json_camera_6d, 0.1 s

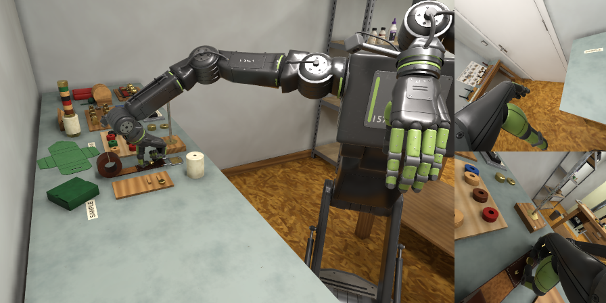R -253 43 1086, -1 89 46, 57 -38 73, 8, tips 19 30 106, 18 63 108, 6 43 69, -10 41 61, -21 40 55. L 265 19 523, -1 89 45, 32 -43 85, 96, tips 15 12 123, 21 -106 124, 4 -106 125, -13 -107 122, -28 -104 102. Base. Camera 1400, 1 -89 -45
{"right": {"position": [-0.253, 0.043, 1.086], "rotation": [-0.825, -0.267, 0.498, 0.565, -0.378, 0.733], "gripper": 0.008, "thumb": [0.019, 0.030, 0.106], "index": [0.018, 0.063, 0.108], "middle": [0.006, 0.043, 0.069], "ring": [-0.010, 0.041, 0.061], "little": [-0.021, 0.040, 0.055]}, "left": {"position": [0.265, 0.019, 0.523], "rotation": [-0.949, -0.149, 0.278, 0.315, -0.429, 0.847], "gripper": 0.096, "thumb": [0.015, 0.012, 0.123], "index": [0.021, -0.106, 0.124], "middle": [0.004, -0.106, 0.125], "ring": [-0.013, -0.107, 0.122], "little": [-0.028, -0.104, 0.102]}, "base": [0.000, 0.000, 0.000]}

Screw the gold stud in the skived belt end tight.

{"right": {"position": [-0.253, 0.041, 1.087], "rotation": [-0.963, -0.128, 0.235, 0.268, -0.445, 0.855], "gripper": 0.012, "thumb": [0.019, 0.028, 0.106], "index": [0.018, 0.066, 0.108], "middle": [0.006, 0.043, 0.070], "ring": [-0.010, 0.041, 0.062], "little": [-0.021, 0.040, 0.056]}, "left": {"position": [0.266, 0.019, 0.523], "rotation": [-0.949, -0.151, 0.277, 0.315, -0.428, 0.847], "gripper": 0.096, "thumb": [0.015, 0.012, 0.123], "index": [0.021, -0.106, 0.124], "middle": [0.004, -0.106, 0.125], "ring": [-0.013, -0.107, 0.122], "little": [-0.028, -0.104, 0.102]}, "base": [0.000, 0.000, 0.000]}
